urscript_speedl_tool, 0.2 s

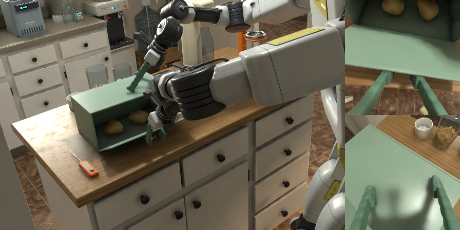R -200 596 1435, -62 78 9, 15 0 99, 124. L -125 715 1197, -32 82 48, 84 0 55, 36. Camera 783, -4 47 88, 100 9 0

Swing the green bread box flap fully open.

speedl(in_tool([0.000, -0.001, 0.000, 0.00, 0.00, 0.00]), a=5) # right
rq_move(0) # right
speedl(in_tool([-0.115, 0.000, 0.036, 0.00, 0.00, 0.00]), a=5) # left
rq_move(182) # left
